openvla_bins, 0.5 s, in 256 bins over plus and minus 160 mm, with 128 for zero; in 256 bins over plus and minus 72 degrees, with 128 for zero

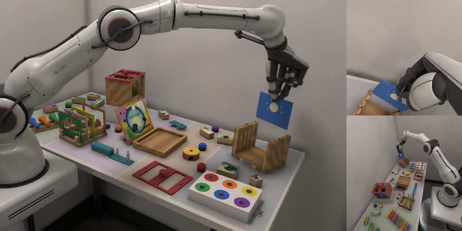R 351 -69 1083, -2 91 42, 78 -24 57, 0, tips 21 57 176, 33 76 178, 9 76 177, -15 61 79, -31 59 72. Base. Camera 581, 5 -92 -39

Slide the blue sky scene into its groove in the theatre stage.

126 143 134 129 128 126 0 127 128 129 128 128 128 128 128 128 128 128 128 128 128 128 128 128 128
